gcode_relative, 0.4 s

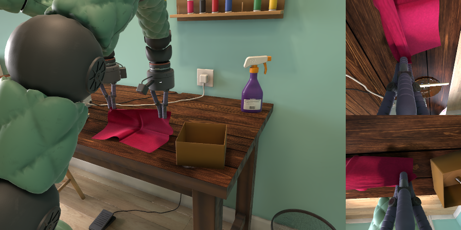R 571 -63 89, 0 0 -100, 50 -87 0, 3. L 571 154 90, -1 0 -100, -97 -26 1, 4. Camera -68 -478 402, 79 47 -38, 49 -87 -5

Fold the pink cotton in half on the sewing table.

T1 G91 G1 X38.8 Y0.3 Z-30.4 A0.0 B0.0 C0.0 S0.0
T2 G91 G1 X39.3 Y0.0 Z-30.1 A0.0 B0.0 C0.0 S0.0
